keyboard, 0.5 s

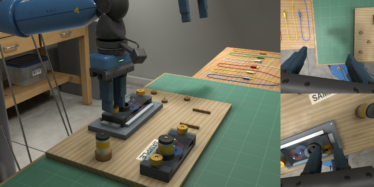R -60 289 667, 0 100 0, -61 0 -79, 30. L 178 140 1036, 18 98 -12, -66 3 -75, 94. Base. Camera 370, 0 37 93, 100 0 0

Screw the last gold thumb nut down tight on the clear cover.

R> a1 q8 x17
